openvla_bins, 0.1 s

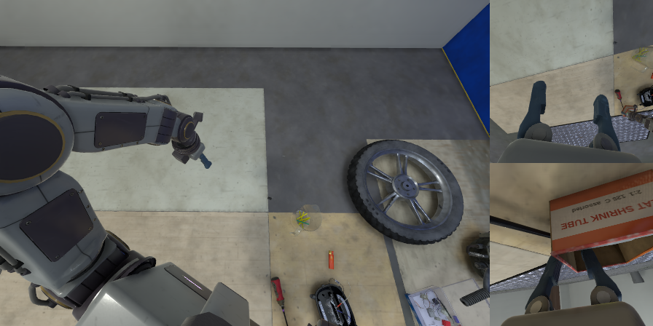R 201 788 751, -22 80 56, 93 35 -13, 30. L -149 -16 568, 0 36 93, 86 47 -18, 72. Base. Camera 1026, 0 -36 -93

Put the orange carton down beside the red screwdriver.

129 120 114 128 128 128 152 128 128 128 128 128 128 255 128 128 128
